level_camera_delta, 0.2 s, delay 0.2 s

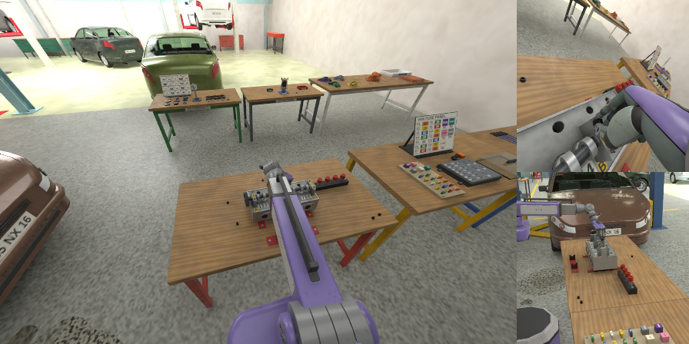R 136 717 691, 0 100 1, 75 -1 67, 0, tips 15 42 120, 23 63 123, 6 51 119, -8 28 64, -17 31 57. Base. Camera 905, 0 66 75, 100 0 0

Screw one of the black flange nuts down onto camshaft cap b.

R498483505499497500503t500498500i500501500m500501500l499500500
